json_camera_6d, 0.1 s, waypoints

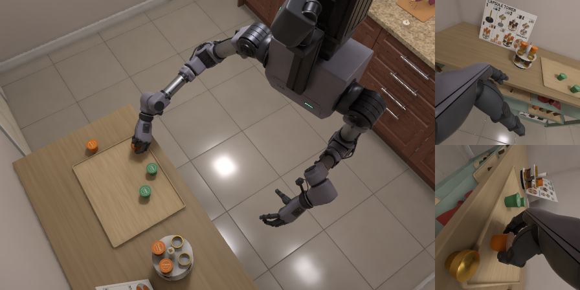R -365 5 1806, -60 56 57, 33 82 -46, 36, tips 15 20 124, 23 72 125, 5 71 125, -11 40 63, -27 37 57. L 201 227 1496, -55 -8 83, 47 -85 23, 96, tips 15 12 123, 26 -105 124, 5 -106 125, -16 -106 122, -40 -102 103. Base. Camera 1614, 2 -50 -87
{"right": {"position": [-0.365, 0.005, 1.806], "rotation": [0.731, 0.089, 0.677, 0.326, 0.825, -0.461], "gripper": 0.036, "thumb": [0.015, 0.020, 0.124], "index": [0.023, 0.072, 0.125], "middle": [0.005, 0.071, 0.125], "ring": [-0.011, 0.040, 0.063], "little": [-0.027, 0.037, 0.057]}, "left": {"position": [0.201, 0.227, 1.496], "rotation": [-0.690, -0.521, -0.503, 0.475, -0.850, 0.229], "gripper": 0.096, "thumb": [0.015, 0.012, 0.123], "index": [0.026, -0.105, 0.124], "middle": [0.005, -0.106, 0.125], "ring": [-0.016, -0.106, 0.122], "little": [-0.040, -0.102, 0.103]}, "base": [0.000, 0.000, 0.000]}

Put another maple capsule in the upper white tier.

{"right": {"position": [-0.364, -0.020, 1.762], "rotation": [0.732, 0.084, 0.676, 0.331, 0.823, -0.462], "gripper": 0.022, "thumb": [0.016, 0.034, 0.121], "index": [0.022, 0.065, 0.124], "middle": [0.005, 0.065, 0.124], "ring": [-0.011, 0.040, 0.059], "little": [-0.027, 0.038, 0.054]}, "left": {"position": [0.202, 0.228, 1.496], "rotation": [-0.689, -0.521, -0.504, 0.475, -0.850, 0.229], "gripper": 0.096, "thumb": [0.015, 0.012, 0.123], "index": [0.026, -0.105, 0.124], "middle": [0.005, -0.106, 0.125], "ring": [-0.016, -0.106, 0.122], "little": [-0.040, -0.102, 0.103]}, "base": [0.000, 0.000, 0.000]}
